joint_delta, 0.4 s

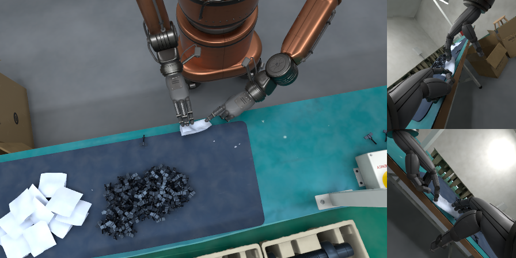R joints 7 58 -13 106 -15 -47 -3, 594 -214 15, 40 6 -92, 92 3 40, 81, tips 13 -11 103, 17 89 104, 3 89 105, -10 90 102. L joints 17 98 54 53 -29 25 -59, 616 -116 -14, 0 -42 -91, -53 77 -36, 0, tips 28 -65 79, 25 -92 102, 4 -34 54, -8 -31 49. Torso joints 69. Camera 868 -199 707, -29 -1 -96, 17 98 -6

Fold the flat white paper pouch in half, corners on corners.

R504511502494503488501499t500500500i500500500m500500500r500500500 L494501494492499503504500t500500500i497505502m500500500r500500500
